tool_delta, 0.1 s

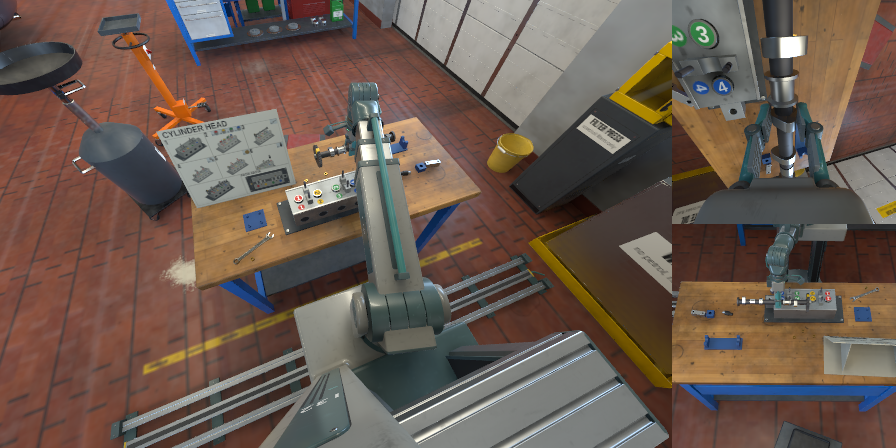R 53 578 663, -8 97 24, -33 -25 91, 31. Base. Head -20 60. Camera 777, 0 87 50, 100 0 0

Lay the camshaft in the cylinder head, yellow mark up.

R553479473508501499491
